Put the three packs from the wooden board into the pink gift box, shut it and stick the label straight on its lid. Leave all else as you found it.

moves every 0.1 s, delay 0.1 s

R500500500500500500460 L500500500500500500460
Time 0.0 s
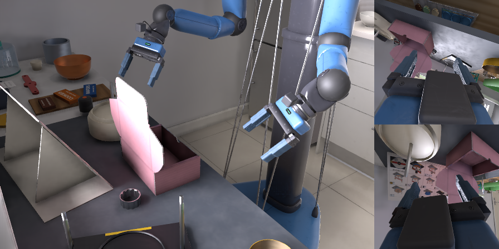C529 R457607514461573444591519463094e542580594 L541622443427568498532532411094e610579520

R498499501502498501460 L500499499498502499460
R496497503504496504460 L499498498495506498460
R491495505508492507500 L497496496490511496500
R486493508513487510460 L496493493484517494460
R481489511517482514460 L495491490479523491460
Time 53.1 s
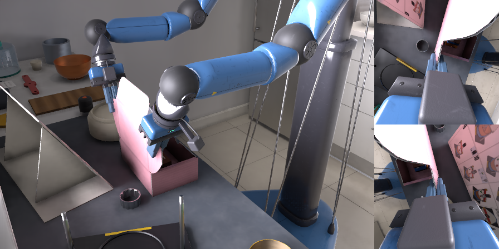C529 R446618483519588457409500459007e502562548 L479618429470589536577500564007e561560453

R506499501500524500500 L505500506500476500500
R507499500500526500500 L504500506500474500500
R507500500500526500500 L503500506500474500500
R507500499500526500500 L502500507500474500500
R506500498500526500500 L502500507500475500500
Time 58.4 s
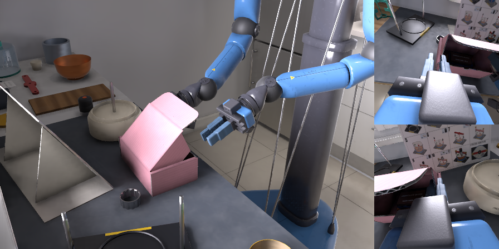C529 R465630486418524448446498584007e552582579 L511623450424542450445501584019e632579490

L500493486507506488500
L496491485506510489500
L492490484504514489500
L488489482504519488500
L483487481504523487500
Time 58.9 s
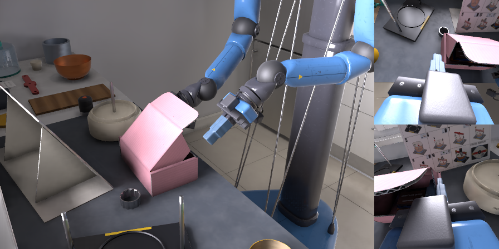C529 R465630486418524448446498584007e552582579 L511619442430563467458502591000e625580494

L477488483503527487500
R500500500 L472490485501531487500
L468492488500533489500
L466495492499533491500
L465498500498532492500
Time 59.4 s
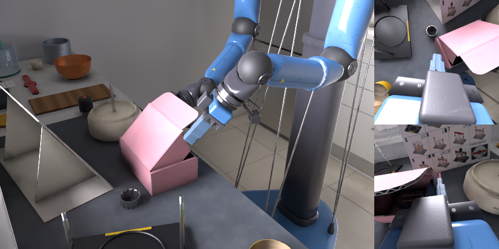C529 R465630486418524448446498584007e552582579 L497613433439579505511502599000e596580477

L464501509498532492500
L462506520497531494500
L461510528497529496500
L465514532498525497500
L470515532498520498500
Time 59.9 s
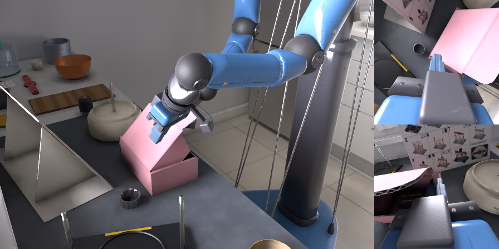C529 R465630486418524448446498584007e552582579 L476615440462587532566501575000e567568462

L478517530498514499500
L485517527499508499500
L491516523499504500500
L495514518
L500513512500501500500
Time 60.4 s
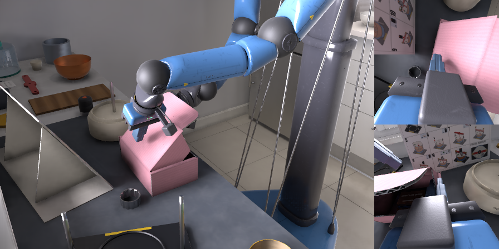C529 R465630486418524448446498584007e552582579 L465624455473588539582500557000e553559463

L503510507
L503505503
R500500500500500500512 L502503502
L501501501
hold
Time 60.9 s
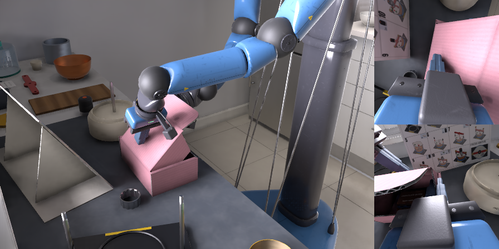C529 R465630486418524448446498584007e552582579 L465628459473588539583500556000e554560465

hold
hold
hold
R504498503
R509497506
R516495510
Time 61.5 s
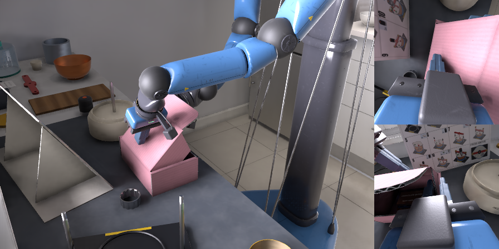C529 R466629487418524448446498584019e552582579 L465628459473588539583500556000e554560465

R522493514
R527492516
R530490517500500499500
R533489514502500495500
R535488508504501492481
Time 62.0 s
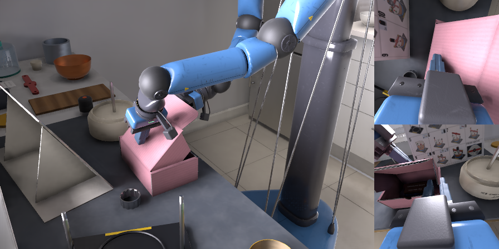C529 R479626495418525448446498584019e558581592 L465628459473588539583500556000e554560465

R534483499506501488500
R533479491508501485500
R528474481509501485500
R521470474509500486500
R511471470508499487500
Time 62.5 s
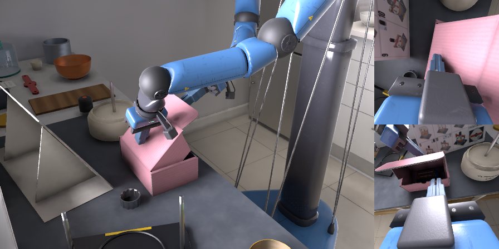C529 R497615493426549454447500585000e555580598 L465628459473588539583501556000e554560465

R501475469506500489500
R491483471504500492500
R486492477503500495500
R488502486
R493509493501500499500
